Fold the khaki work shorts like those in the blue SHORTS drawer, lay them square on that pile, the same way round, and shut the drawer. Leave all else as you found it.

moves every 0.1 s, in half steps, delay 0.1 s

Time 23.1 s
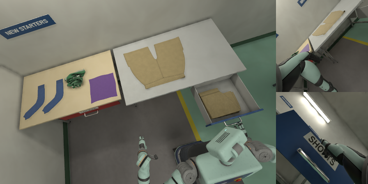C567 R671823293478549584487413548000t554580567i519568588m504571593e729767228 L474762255500600500527500404081t513510603i518411604m503410605e481749166

hold
hold
B500505500
B500513500
B500522500
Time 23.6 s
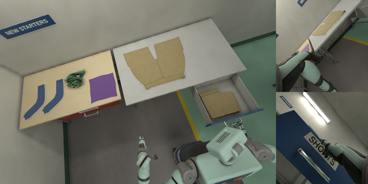C567 R669824293478549584488413548000t554580567i519568588m504571593e726767227 L473761254500600500527500404081t513510603i518411604m503410605e478749165

B500531500
B500539500
B500547500
B500553500
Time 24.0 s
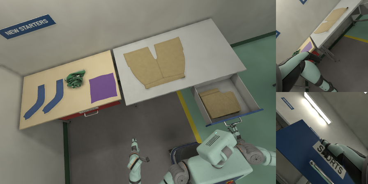C567 R652824288478549584487413548000t554580567i519568588m504571593e710767222 L456761250500600500527500404081t513510603i518411604m503410605e462749161

B500558501
B500562501
B500565500
B500567500
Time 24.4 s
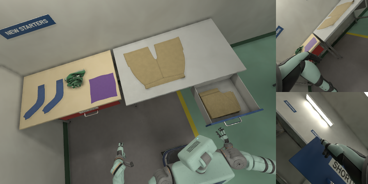C567 R626823281478549584487413548000t554580567i519568588m504571593e684767215 L429761242500600500527500404081t513510603i518411604m503410605e436749153

B500567500
B501567500
B501565500
B500561500
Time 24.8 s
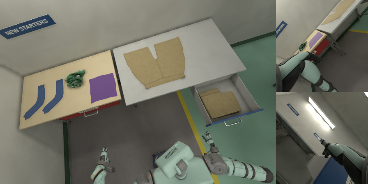C567 R600823274478549584487413547000t554580567i519568588m504571593e662767209 L404762235500600500527500404081t513510603i518411604m503410605e414749147

B500556500
B500550501
B500543501
B500536500
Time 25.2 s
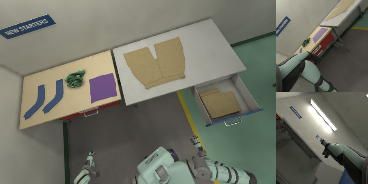C567 R577823267478549584487413547000t554580567i519568588m504571593e638767203 L380762229501600500527500404081t513510603i518411604m503410605e390749141

B500527500
B500518500
B500509500
hold
